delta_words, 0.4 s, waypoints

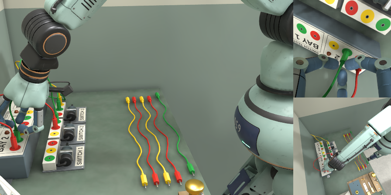R -301 384 663, -42 90 11, 1 13 -99, 13, tips 0 -15 132, 12 7 132, -12 7 132. Base. Camera 483, 0 42 91, 100 0 0

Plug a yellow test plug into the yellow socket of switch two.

R right 31 up 54 near 7 tipaway 0 open 4t500499500i502501501m498501500 B500500500
